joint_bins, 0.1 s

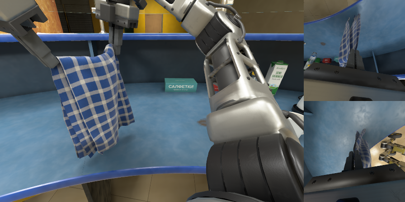R joints 139 56 -104 77 -72 110 -74, 444 -370 355, 23 2 -97, -97 -12 -23, 5. L joints 128 -7 -87 58 -59 77 -10, 427 -183 355, 20 -47 -86, 97 19 12, 2. Torso joints 256. Camera 93 -74 408, 52 -72 -46, -81 -58 0

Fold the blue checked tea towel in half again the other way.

135 129 122 135 132 128 140 14 125 133 131 131 129 131 114 0 127
